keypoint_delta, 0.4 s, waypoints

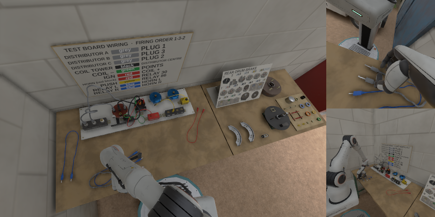R -67 969 12, 16 97 18, 15 16 -98, 11, tips 25 44 155, 25 90 156, 9 62 105, -14 57 94, -31 55 85. Base. Camera 989, 10 89 44, 99 -11 0

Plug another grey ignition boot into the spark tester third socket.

R509504502500502497503501488t500500500i500500500m500500500r500500500l500500500
